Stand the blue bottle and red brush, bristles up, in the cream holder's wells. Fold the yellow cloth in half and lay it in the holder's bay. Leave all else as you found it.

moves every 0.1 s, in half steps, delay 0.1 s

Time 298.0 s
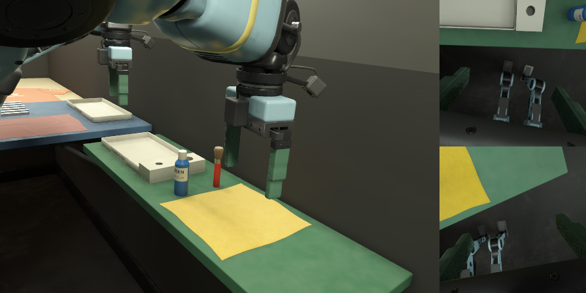C519 R517553371500600500545500411110e471489309 L441546468500600500545500411110e389504524

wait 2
R501500496502500500500
R501500490506500499500
R502500484508502499500
R503500480512502498500
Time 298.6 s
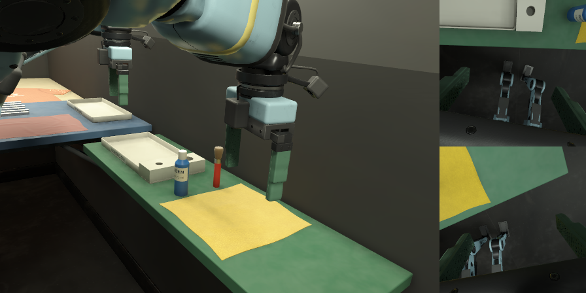C519 R518553369500600503545502411110e470490307 L441546468500600500545500411110e389504524

R501500478514502498500
R500500474518502499500e485536445
R500502472521502497500e483546437
R500504470523504495500e479552436
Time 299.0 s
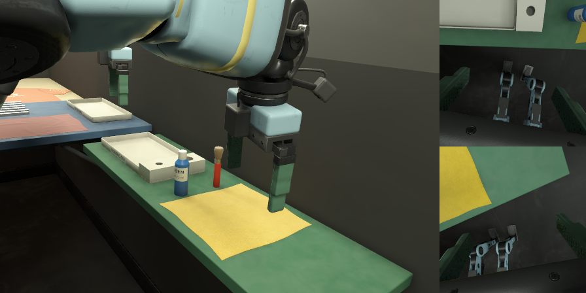C519 R518553364502599515543513411110e468496298 L441546468500600500545500411110e389504524

R498504471525504495500
R496506473527502494500
R495504477529502492500
R495506479529504492500
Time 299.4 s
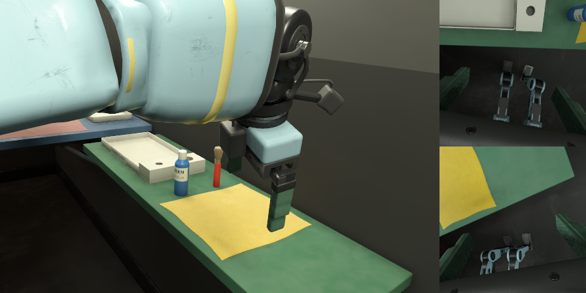C519 R517554358507594534542528414110e462508284 L441546468500600500545500411110e389504524

R494506483529504492500
R492506487529502492500
R491504491527502492500
R493504493525502491500
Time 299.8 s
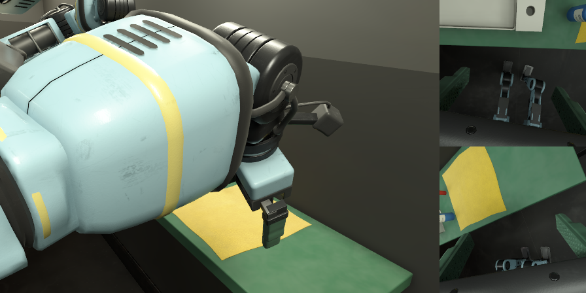C519 R516555354513583554542544421110e455525273 L441546468500600500545500411110e389504524

R493502495525502491500
R492502499523502493500
R494500501519502493500
R496500501517502494500
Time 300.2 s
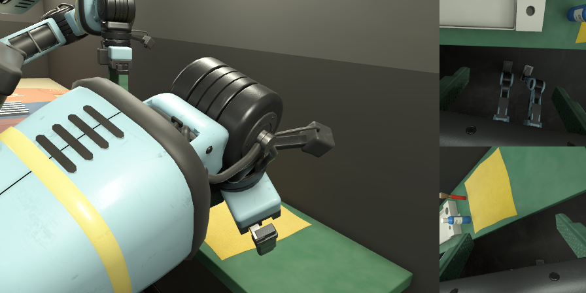C519 R514556353519571567544555429110e449542269 L441546468500600500545500411110e389504524

R496500501513502496500
R496500501508502497500
R498500500506500497500
R500500500
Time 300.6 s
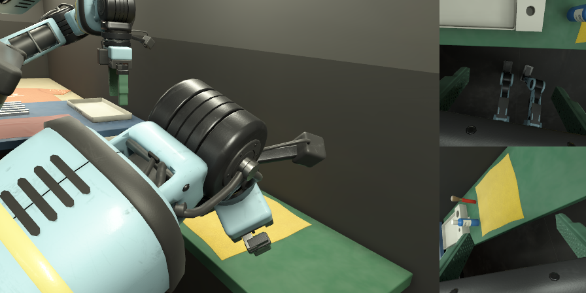C519 R513555354522564573545560434110e446550268 L441546468500600500545500411110e389504524

hold
hold
hold
R500490500e505506505 L500490500e510514503
R500472500e507502509 L500472500e522524505
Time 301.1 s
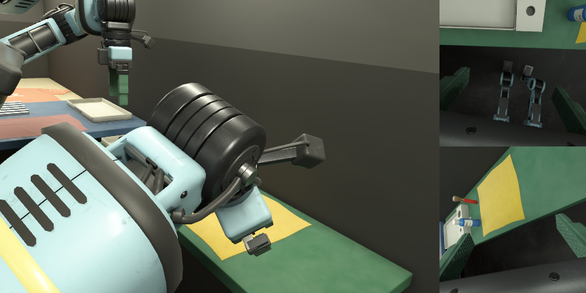C519 R513555354522564574546560434110e446551268 L441546468500600500545500411110e389504524

R500456500e507486511 L500458500500500498500e524518501
R500450500500500498500e505474509 L500452500e521506497
R500454500e505472509 L498454500e517502492
R500466500500500502500e503476508 L500464500e515502492
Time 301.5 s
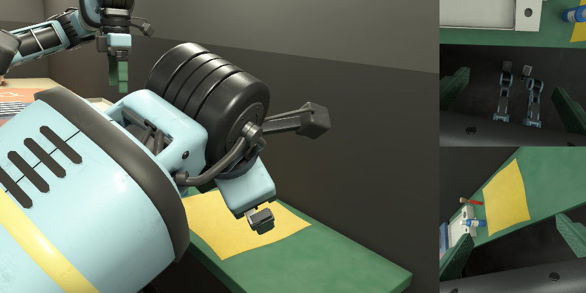C519 R513546354523563574546560434110e447548271 L441538468501600500545500411110e393508524

Re503490508 L502484500500500502500e515514492
L502502502e513520494
Le506516499
R500498500
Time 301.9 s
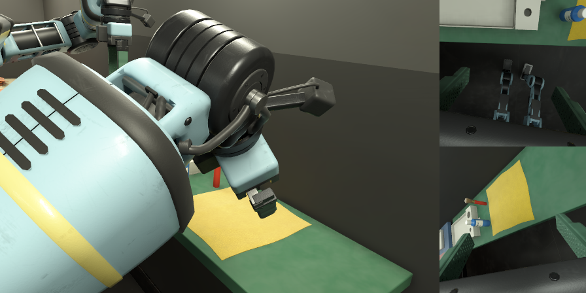C519 R513543354522564574545560434110e448546272 L441534468500600500545500411110e396510522

hold
hold
B504500504
B516499516
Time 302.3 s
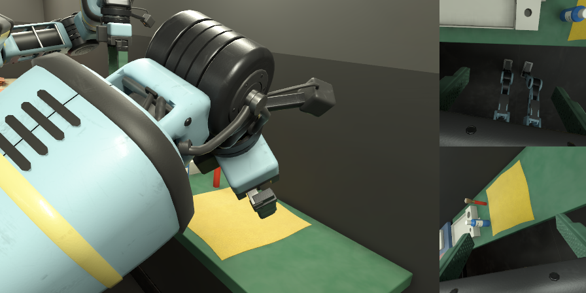C519 R513543354523564574546560434110e448546272 L441533468500600500545500411110e397511522

B532499532
B545499545
B551499550
B549499548
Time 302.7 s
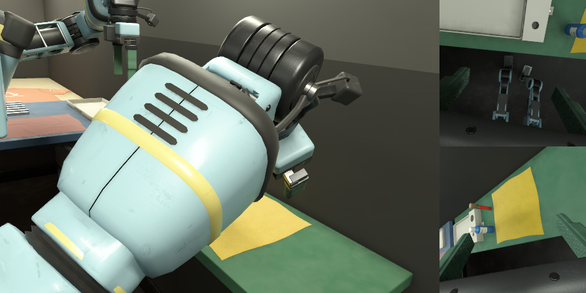C519 R526542371516563576551560439110e468546285 L444533479501600501553500415110e396511530

B540499540
B525499525
hold
hold
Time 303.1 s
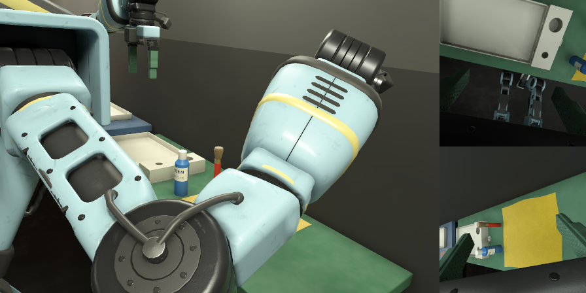C519 R545543400507564577558560445110e496546306 L450534497500600500563500422110e395511540

hold
hold
hold
hold
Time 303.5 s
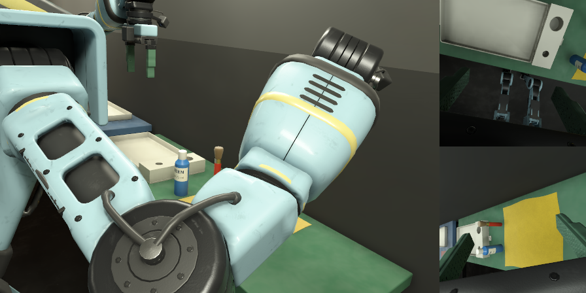C519 R543542398507563577558560445110e496546305 L449533496500600500562500422110e395511540

hold
hold
hold
hold
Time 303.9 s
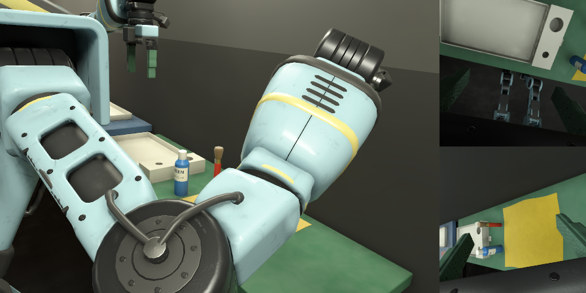C519 R543542399507563577558560445110e496546306 L449533496500600500563500422110e395511540

E504499
E523497
E548493
E567490
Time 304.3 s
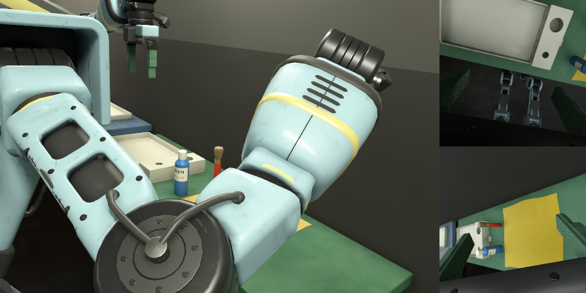C519 R544542399507564577558560445110e496546306 L449533496500600500563500422110e395511540

E566490
E545494
hold
hold
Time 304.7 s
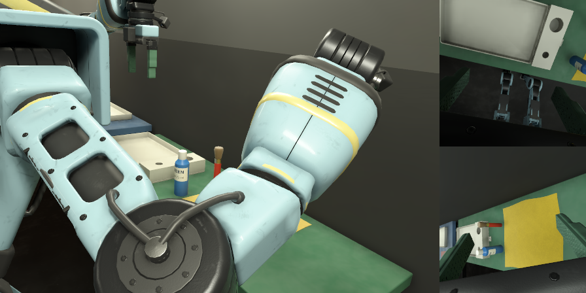C519 R544542399507564577558560445110e496546306 L449533496500600500563500422110e395511540

hold
hold
hold
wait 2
Re504518511
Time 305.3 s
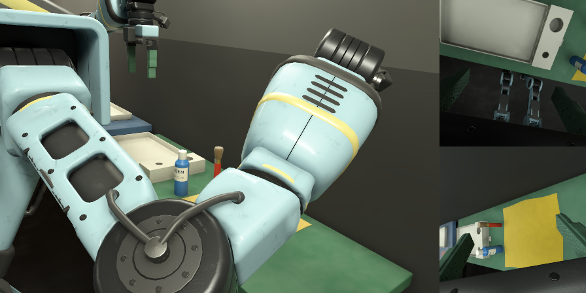C519 R544542399507564577558560445110e496546306 L449533496500600500563500422110e395511540

Re507534523
Re508540529
Re509538530
R500502500500500500462e508538532
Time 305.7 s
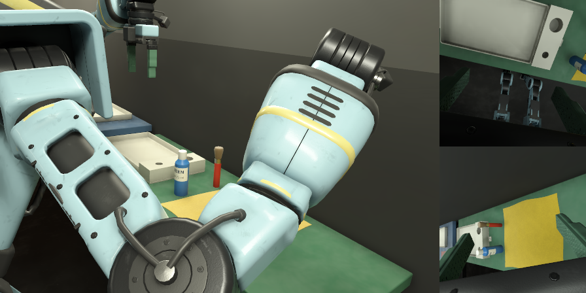C519 R544542399507563577558560445110e497552310 L449533496500600500563500422110e395510540

R489506511494502501500e508522522 L499506504500506500500e492496504
R472512526488504503500e509494507 L497516513500516500500e479492507
R454520543481504505500e516472499 L494526524500526500500e469492511
R441524553476506504500e527468511 L495530529500532500500e461488511
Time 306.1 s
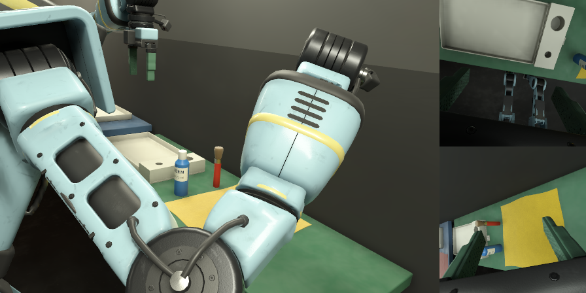C519 R540544402507568573556558440072e499556314 L449536498500600500556500417110e393510541

R433528560472508506500e538468527 L494536531500536500500e459488511
R432528561472508506500e547474547 L494536531500538500500e460486509
R433528560472508506500e552492573 L495536532500538500500e465498509
R432530561472508506500e552506596 L495538532500536500500e474516510
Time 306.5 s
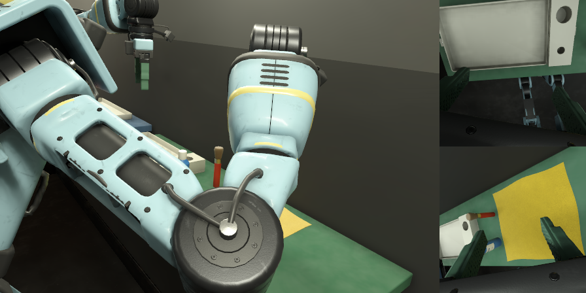C519 R525551415508582556550546426072e507549320 L448544505500600500531500405110e385507543

R431526563472508506500e550498605 L495536532498536499500
R431526563471508508500e547482605 L494538531500538500500
R431528560471508508500e541468603 L494538531501536498500
R431528560472508506500e534458603 L495536532501536498500
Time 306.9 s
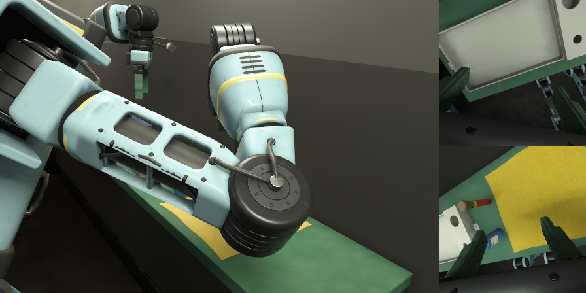C519 R510557429507593537543531415072e518548342 L446552512500600500503500400110e379512545

R431528560472508506500e526454606 L495536532500538500500
R431528560471508508500e518448610 L495536532500538500500
R432530558473508509500e509446606 L494538531500536500500
R435532554474508508500e501446597 L494536531500536500500
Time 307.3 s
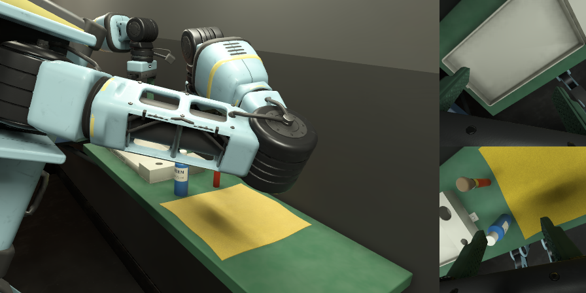C519 R495563442504599516536513408072e524538366 L445560519500600500475500403110e375516546

R446530544478506506500e493454583 L495530526500530500500
R460524532484504505500e491464564 L497522518500524500500
R478514518490502503500e495480536 L499512512501514498500
R492504507e497494513 L499504504
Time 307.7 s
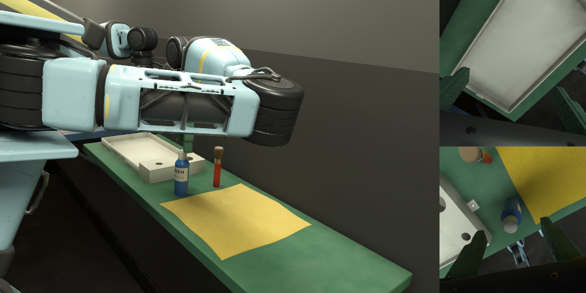C519 R484569451500600500532500405072e523528384 L444566524500600500455500411110e372520547

R497500500e500498500
hold
hold
R500516500
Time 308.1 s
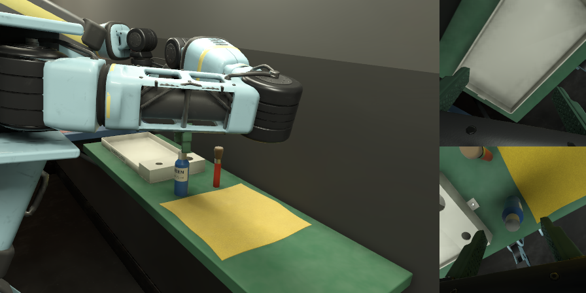C519 R484569451500600500531500405072e522527386 L444566524500600500455500411110e371520547

R500538500
R502554501
R502558501
R500556500
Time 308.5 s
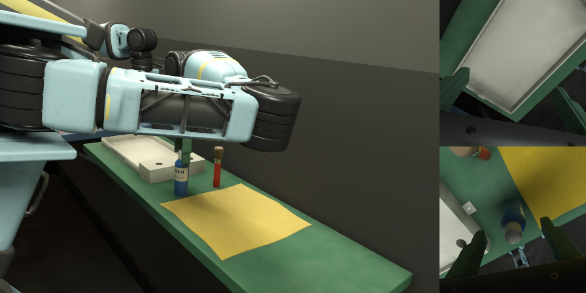C519 R484578451500600500532500405072e522531385 L444566524500600500455500411110e371520547

R500552500
R500534500
hold
hold
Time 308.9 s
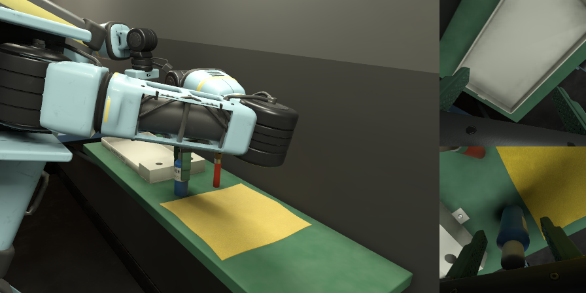C519 R484587451500600500532500405072e521537384 L444566524500600500455500411110e371520547

R500500500500502500460
R500500500500502500460
R500500500500500500461
hold
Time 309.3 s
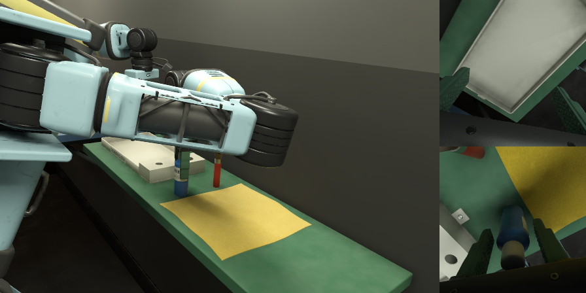C519 R484587451500600500531500405046e521537384 L444566524500600500455500411110e371520547

hold
hold
hold
R500482500
R500460500500504500490
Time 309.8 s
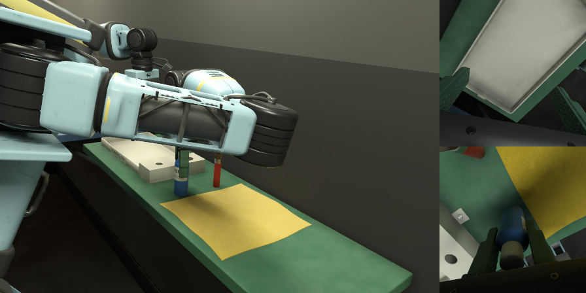C519 R484587451500600500531500405035e521537384 L444566524500600500455500411110e371520547

R501438506500506500500 L500500500
R500424513499508502500e501456518
R499434540500510500500e492458542
R500456571500510500500e482470562
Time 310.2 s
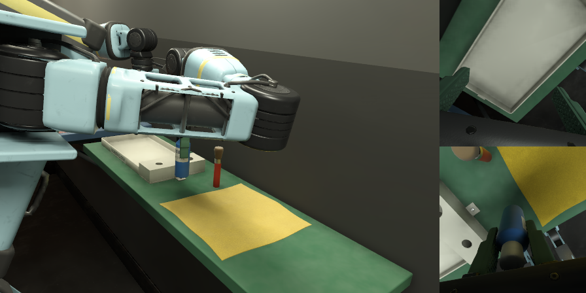C519 R484573453500600500526500403035e522530386 L444566524500600500455500411110e371520547

R498480590500510500500
R501494597500510500500
R499502596500508500500
R500502594503508500500
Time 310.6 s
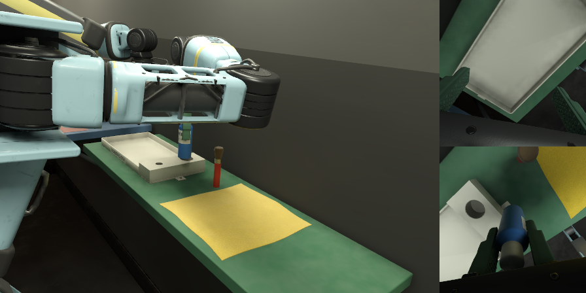C519 R484569473499600499519499402035e516526402 L444566524500600500455500411110e371520547

R501502580503506500500
R500502558501506498500
R500502536
hold
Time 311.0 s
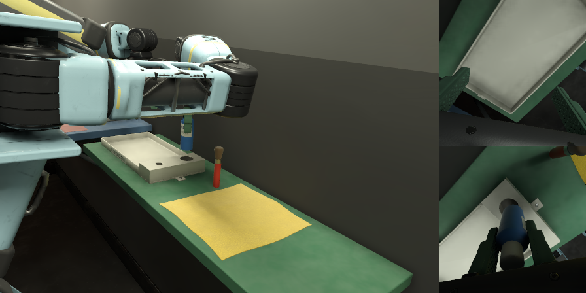C519 R484569488500600499514499401035e508525415 L444566524500600500455500411110e371520547

hold
hold
R501508498502500501500
R501518498
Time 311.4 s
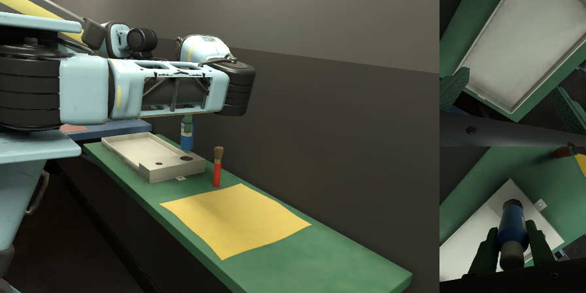C519 R484570489500600500514500401035e507525416 L444566524500600500455500411110e371520547

R501526498
R500530500
R500532500e502510497
R500532500
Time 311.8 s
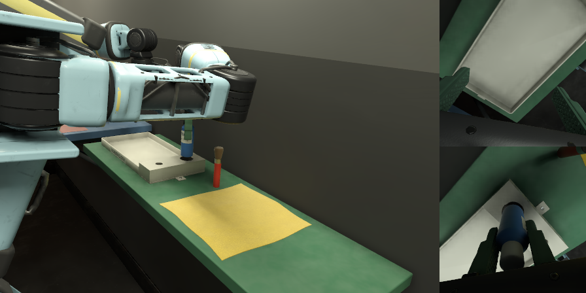C519 R484576489499600500514501401035e507528416 L444566524500600500455500411110e371520547

R500532500
R500534500
R500532500
R500524500
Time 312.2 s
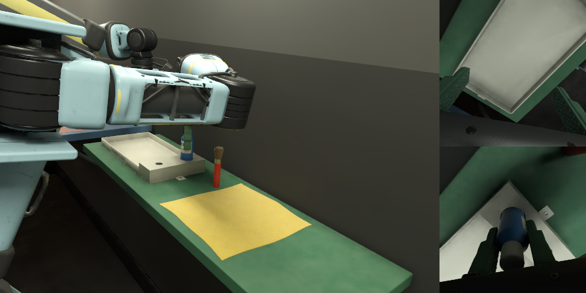C519 R484583488500600500514500401035e507531415 L444566524500600500455500411110e371520547

R500514500
hold
hold
hold
R500498500500500500523
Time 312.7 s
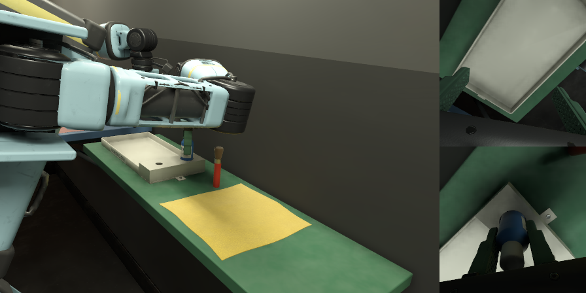C519 R484586489500600500514501401035e507533415 L444566524500600500455500411110e371520547

R500494500501500498500
R502476501502496494500
R504454501504492488500
R504430501506486479500
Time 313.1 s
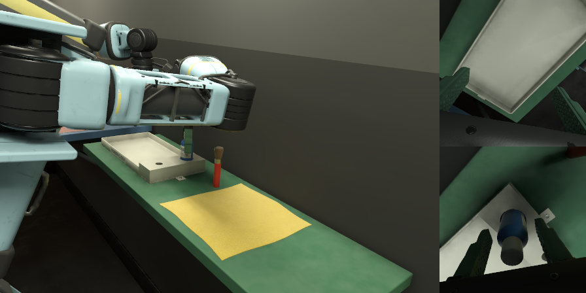C519 R485582489503600502516501401058e507532415 L444566524500600500455500411110e371520547

R508418496507484475500e505440496
R513432477508482473500
R521460453508482473500
R530488432508482473500
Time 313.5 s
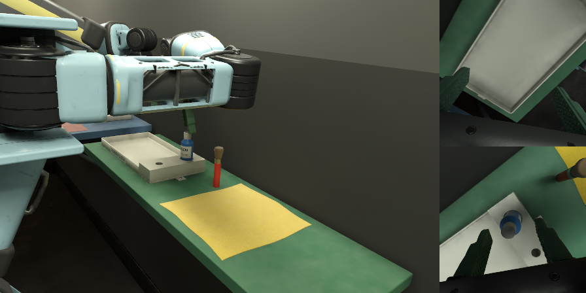C519 R487567485521597509529503404058e509521413 L444566524500600500455500411110e371520547

R535508419507482475500
R535520416507484475500e540498419
R530524422507484475500
R522522439505488481500
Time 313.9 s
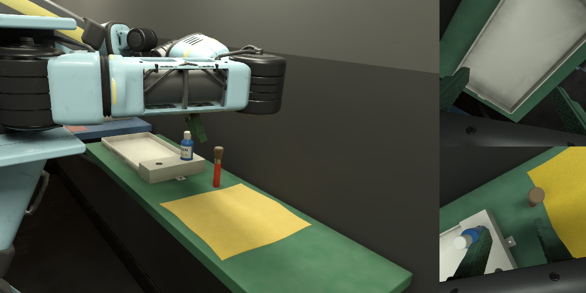C519 R494569468537591519542502409058e518520398 L444566524500600500455500411110e371520547

R516520457503492487500
R509510479
R502504494500498497500
R500500500
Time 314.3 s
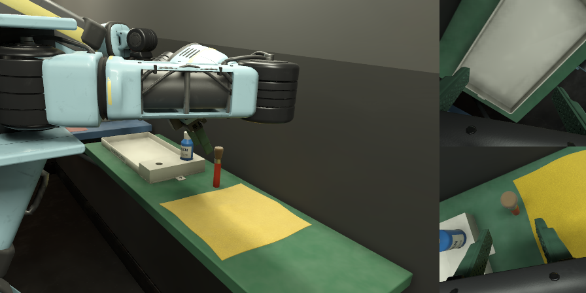C519 R497572460544587523547500412058e522521388 L444566524500600500455500411110e371520547

hold
R502502501
R511516506
R519530508
R525538510
